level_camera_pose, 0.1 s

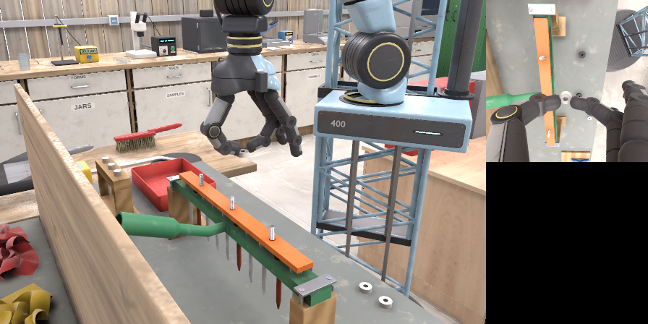R 0 268 753, -1 100 0, 87 1 49, 14, tips 0 -22 158, 30 105 171, 0 15 160, -30 95 176. Camera 495, 0 36 93, 100 1 0
R500567438499600500587501549014t500500500i500500500m500500500r500500500

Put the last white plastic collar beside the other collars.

R514567434500600500587500549000t500505497i500495503m500493497
